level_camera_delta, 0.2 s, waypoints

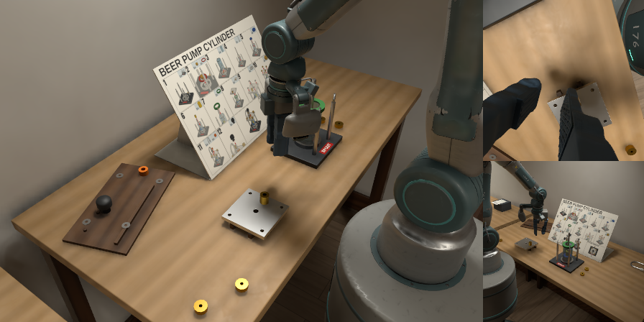R 83 559 744, -1 100 -3, 26 -3 -97, 27. Base. Camera 695, 0 62 78, 100 0 0

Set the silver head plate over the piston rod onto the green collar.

R484538465502478500500 B500500500
